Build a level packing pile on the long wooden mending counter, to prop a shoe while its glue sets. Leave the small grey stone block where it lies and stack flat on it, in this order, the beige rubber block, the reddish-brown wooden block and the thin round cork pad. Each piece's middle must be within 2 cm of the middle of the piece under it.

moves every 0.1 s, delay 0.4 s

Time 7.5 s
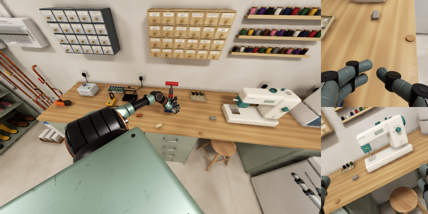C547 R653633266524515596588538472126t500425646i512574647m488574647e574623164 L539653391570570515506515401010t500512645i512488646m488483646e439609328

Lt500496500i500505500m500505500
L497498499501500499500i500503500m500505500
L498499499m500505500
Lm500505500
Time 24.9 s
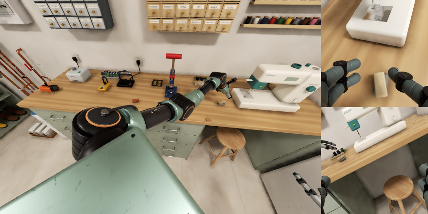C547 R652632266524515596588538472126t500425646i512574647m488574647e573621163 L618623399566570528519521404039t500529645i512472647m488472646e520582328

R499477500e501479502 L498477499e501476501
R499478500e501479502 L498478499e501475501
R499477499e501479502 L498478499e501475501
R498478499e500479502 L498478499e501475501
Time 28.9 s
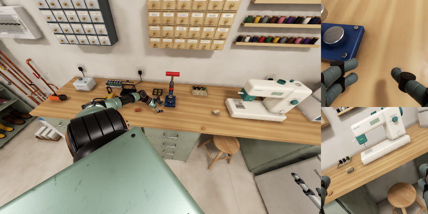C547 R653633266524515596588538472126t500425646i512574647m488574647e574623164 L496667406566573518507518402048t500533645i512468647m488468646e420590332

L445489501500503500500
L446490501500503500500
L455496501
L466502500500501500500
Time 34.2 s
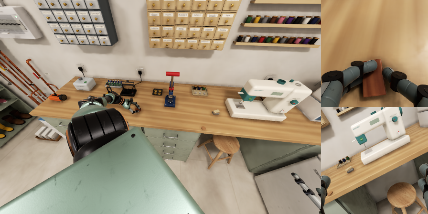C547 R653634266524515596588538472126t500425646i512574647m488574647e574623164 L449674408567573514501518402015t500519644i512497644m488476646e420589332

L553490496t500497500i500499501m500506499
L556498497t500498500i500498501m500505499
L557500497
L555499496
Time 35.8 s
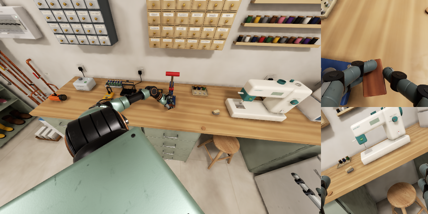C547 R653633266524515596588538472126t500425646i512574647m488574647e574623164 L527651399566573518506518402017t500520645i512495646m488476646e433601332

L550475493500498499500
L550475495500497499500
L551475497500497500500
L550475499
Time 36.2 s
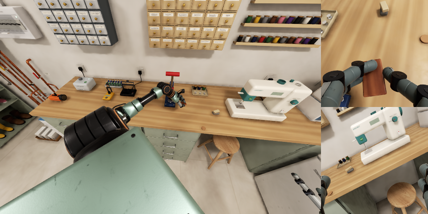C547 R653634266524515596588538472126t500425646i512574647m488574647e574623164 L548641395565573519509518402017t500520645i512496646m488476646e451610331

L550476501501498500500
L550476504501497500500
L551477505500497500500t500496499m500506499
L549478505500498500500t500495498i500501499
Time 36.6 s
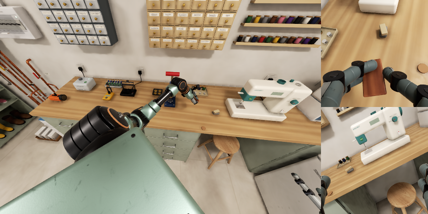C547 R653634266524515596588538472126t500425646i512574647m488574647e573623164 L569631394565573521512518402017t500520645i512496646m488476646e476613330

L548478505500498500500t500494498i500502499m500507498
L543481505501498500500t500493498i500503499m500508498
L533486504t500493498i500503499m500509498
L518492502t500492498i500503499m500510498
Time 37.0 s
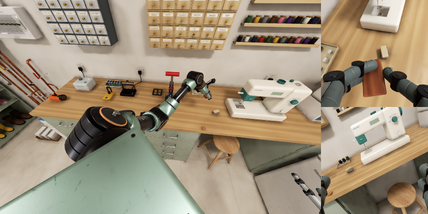C547 R653634266524515596588538472126t500425646i512574647m488574647e573623164 L590622396564573523515518403017t500520645i512496646m488476647e499605330

L504496500500499499500m500510497
Lt500495499i500499500m500509498
Lt500498500i500497501m500507498
hold
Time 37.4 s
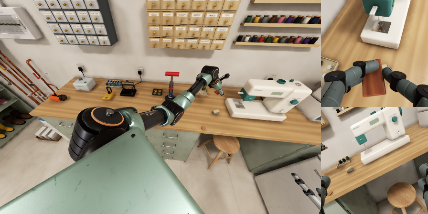C547 R652634266524515596588538472126t500425646i512574647m488574647e573623164 L605616398563574525517518403014t500519645i512499644m488476647e512593330

hold
L499499501
L498499502
hold
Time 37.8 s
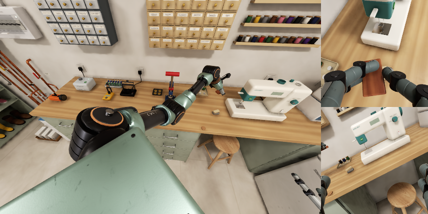C547 R653633266524515596588538472126t500425646i512574647m488574647e573623164 L605616398563573525518518403016t500520646i512497645m488476647e512593330

hold
hold
hold
R499500499 L499500499
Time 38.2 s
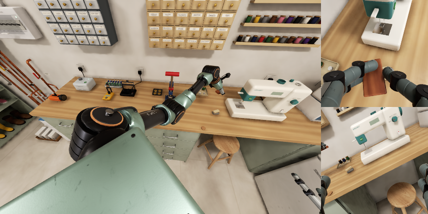C547 R652634266524515596588538472126t500425646i512574647m488574647e573623164 L605616399563573525518518403016t500520646i512497645m488476647e512593330

R499505499e501506502 L499505499e502503500
R499511500e501513502 L499511499e502510500
R499517500e501520502 L499518499e502517500
R499521500e501522502 L499521499e502519500
R499526499e500523503 L499526499e501521500
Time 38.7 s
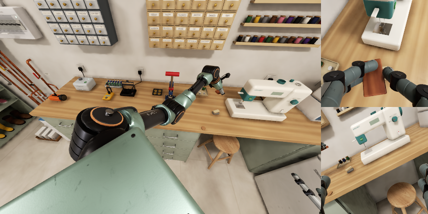C547 R653634266524515596588537472126t500425646i512574647m488574647e573623164 L605616399563573525518518403016t500520646i512497645m488476647e512593330

R498526499e500523504 L498526499e501522500
R498522500e500522503 L498522499e501520500
R499521500e501522503 L498520500e501519500
R499519499e501521502 L499518500e502518501
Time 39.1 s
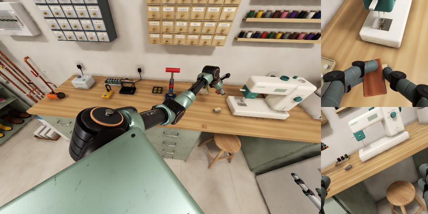C547 R652635266524515596588538472126t500425646i512574647m488574647e573623164 L605618399563573525518518403016t500520646i512497645m488476647e512593330

R499519499e501521502 L499518500e502518501
R499520499e501522502 L499520499e502519500
R499520500e501521502 L499520499e501519500
R499519500e501521502 L498520499e501519500
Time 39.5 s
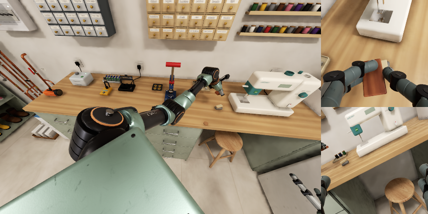C547 R652635266524515596588538472126t500425646i512574647m488574647e573623165 L605618399563573525518518403016t500520646i512497645m488476647e512593330

R499519500e501521502 L498519499e501519500
R499518499e501521502 L498518499e502518501
R499519499e501521502 L499519499e502518500
R499520499e501521502 L499519500e502518501
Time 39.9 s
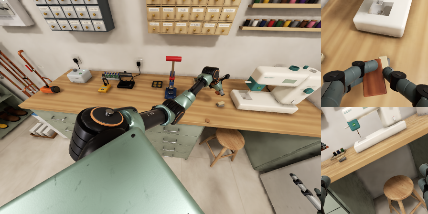C547 R652635266524515596588538472126t500425646i512574647m488574647e573623165 L605618399563573525518518403016t500520646i512497645m488476647e512593330

R499519500e501521502 L499519500e502518501
R499516500e502521501 L499515500e502518501
R499510500e502517500 L499511499e502515501
R499504499
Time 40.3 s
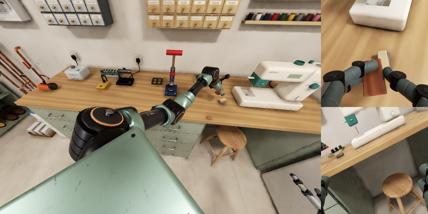C547 R652635266524515596588538472126t500425646i512574647m488574647e573623165 L605618399563573525518518403016t500520646i512497645m488476647e512593330

R499500499
hold
hold
hold
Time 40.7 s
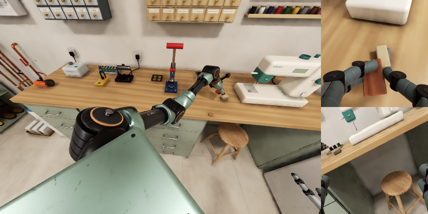C547 R652633266524515596588538472126t500425646i512574647m488574647e573623164 L605616399563573525518518403016t500520646i512497645m488476647e512593330

L510501499
L521501498500501500500
L528501498
L527503498500501500500t500495498
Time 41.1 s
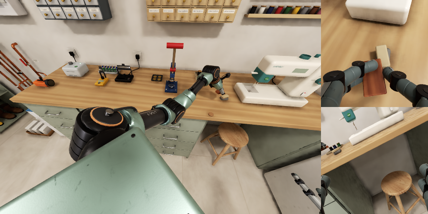C547 R653634266524515596588538472126t500425646i512574647m488574647e573623164 L605616399563573525518518403016t500520646i512497645m488476647e512593330

L519508498t500494497i500501499m500507498
L509513498501501500500t500493497i500502499m500508498
L502513498t500495498i500501500
L499509499t500497500i500499501m500506499
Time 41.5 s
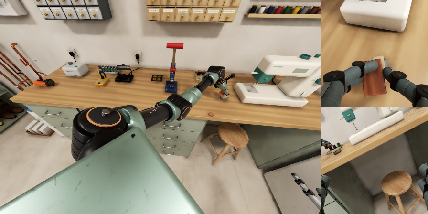C547 R652634266524515596588538472126t500425646i512574647m488574647e573623164 L616618398564573524516518403016t500520646i512497645m488476647e520581330

L498505499
Lt500497499
Lt500496498
L497499499
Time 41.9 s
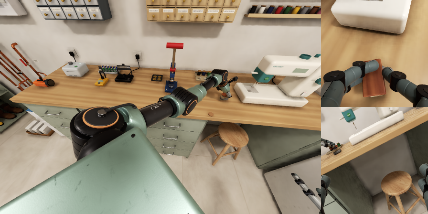C547 R652634266524515596588538472126t500425646i512574647m488574647e573623164 L619623398564573524515519403016t500520645i512497645m488476647e522576330

Lt500497499i500499500
Lt500504502i500489504m500498501
Lt500521506i500468508m500483504
Lt500539505i500445506m500468505
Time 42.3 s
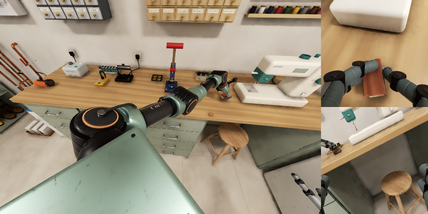C547 R652634266524515596588538472126t500425646i512574647m488574647e573623164 L619623398564573524515519403016t500520645i512497645m488476647e522576330

Lt500547499i500441499m500461501
Lt500535495i500458494m500469497
Lt500520495i500477494m500477495
Lt500509497i500489496m500487496
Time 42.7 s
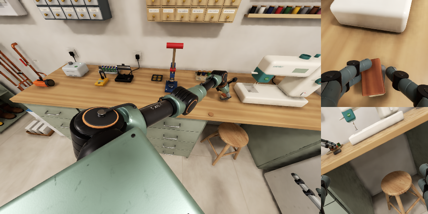C547 R653634266524515596588538472126t500425646i512574647m488574647e573623164 L619624398564573524515519403054t500538651i512470653m488462651e522576330

Lt500505498
L498497498t500498499i500502499m500502499
L497486498499499500500t500489500i500511500m500511500
L496476496499497501500t500488500i500512500
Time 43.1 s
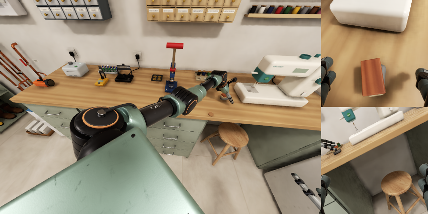C547 R652634266524515596588538472126t500425646i512574647m488574647e573623164 L619624398564573524515519403126t500573646i512428647m488428648e522576330

L490478490498493504500t500489499i500511499m500510499
L484489482497490506500t500493499i500511499m500510499
L480496479496487507500t500494500i500511500m500510500
L479500478496485507500t500495500i500513500m500511500
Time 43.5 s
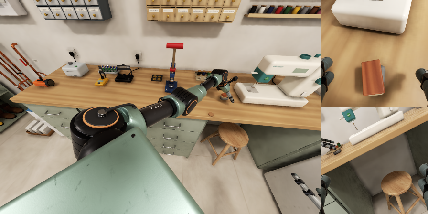C547 R652634266524515596588538472126t500425646i512574647m488574647e573623164 L618619398563574525517518403112t500565646i512436647m488436647e522578330

L479502479495483508500t500494500i500513497m500512499
L480504479493482508500t500493500i500512493m500511496
L481504480493482508500t500492500i500513486m500512491
L482504482493483507500t500491500i500511487m500514485
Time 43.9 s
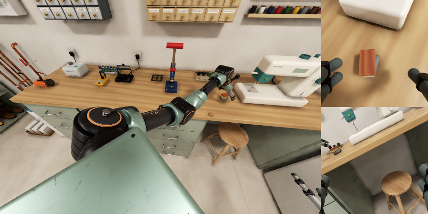C547 R652634266524515596588538472126t500425646i512574647m488574647e573623164 L611616390551580531532515407092t500557646i512449647m488447647e521589324

L482505482492483507500t500491496i500504493
L483505483491483506500t500491492i500503496m500503493
L483505482491482506500t500491489m500501498
L482505483491483505500t500489488i500499500m500499500
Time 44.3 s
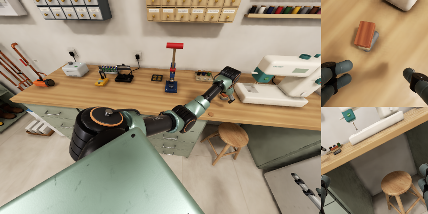C547 R652634266524515596588538472126t500425646i512574647m488574647e573623164 L603618382534588534554511416066t500549646i512466634m488464638e523593318

L481506483491483505500t500493497i500501499m500502499
L481506483491483504500t500503503i500501500m500501499
L480508480490482504500t500502500
L478509479490483503500t500498496
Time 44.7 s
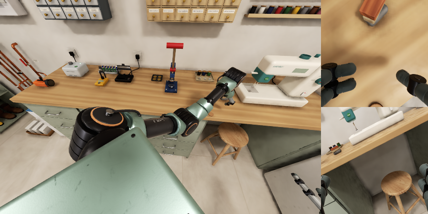C547 R652634266524515596588538472126t500425646i512574647m488574647e573623164 L596621375519594529572507431050t500536635i512469631m488468631e524594315

L479511480490485502500t500496496i500502499m500502499
L481518483492487501500t500497496i500500499m500501500
L486519489494490501500t500499499i500502500m500502500
L492512494t500501499i500499501m500499501
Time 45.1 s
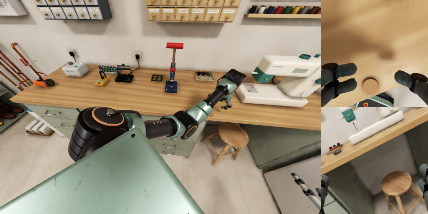C547 R652634266524515596588538472126t500425646i512574647m488574647e573623164 L588624367508598519587503450048t500535634i512470631m488469630e523597313

Lt500500499
Li500499500m500499500
Lt500499499
L500502500
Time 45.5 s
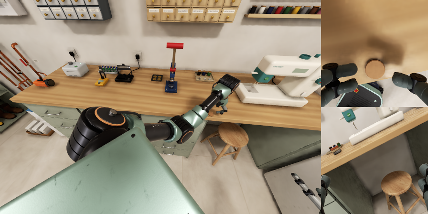C547 R653634266524515596588538472126t500425646i512574647m488574647e573623164 L582631362504599511593500463044t500532631i512471630m488471630e520602312

L501509501
L502515500
L500515500
L499511500
hold
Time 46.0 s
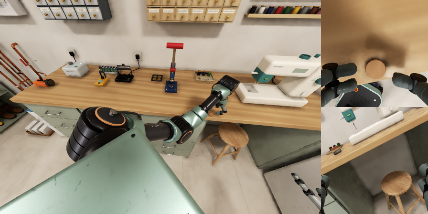C547 R653634266524515596588538472126t500425646i512574647m488574647e573623164 L582633362504599511593500463045t500532630i512470631m488470630e519603311

hold
Lm500499501
hold
Lt500494500i500505500m500504501
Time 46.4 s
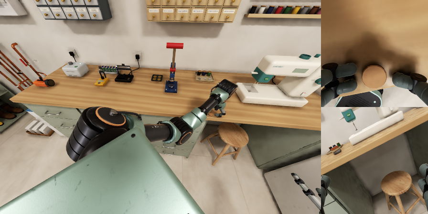C547 R653634266524515596588538472126t500425646i512574647m488574647e573623164 L583637362504599511593500463044t500532630i512470631m488470630e519604311

hold
Lt500494500i500505500
Li500505500m500504501
L499501499t500498500i500505500m500504501
Lt500498500i500505500m500504501
Lt500498500i500505500m500504501
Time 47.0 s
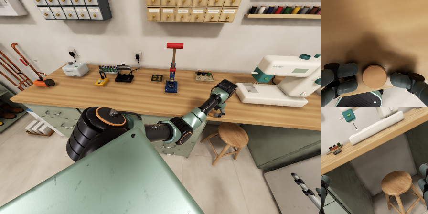C547 R653634266524515596588538472126t500425646i512574647m488574647e573623164 L583637362504599511593500463037t500527630i512473631m488472630e519604311

Lt500497500i500505500m500504501
Lt500497500i500502500m500504501
Lt500502500i500499500m500504501
Lt500501500i500501500m500499501
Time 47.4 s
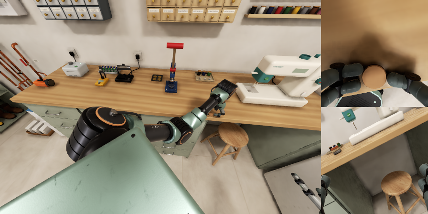C547 R653634266524515596588538472126t500425646i512574647m488574647e573623164 L583638362504599511593500463030t500524630i512479631m488476629e519604311

Lt500498499i500503499m500501500
Lt500495498i500504499m500501500
Lt500496498
Lt500496499i500504499m500503500
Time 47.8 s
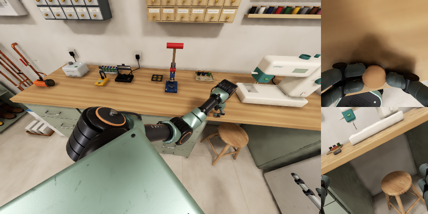C547 R653634266524515596588538472126t500425646i512574647m488574647e573623164 L583637362504599511593500463027t500524630i512480631m488479630e519604311

hold
hold
L502493502501500498500
L505482504502500497500
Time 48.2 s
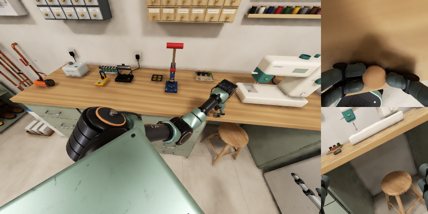C547 R653634266524515596588538472126t500425646i512574647m488574647e573623164 L583638362504599511593500463026t500523629i512481631m488479630e519604311

L508467507504501495500
L510457509505501494500
L514452512506504493500
L516455515507507493500
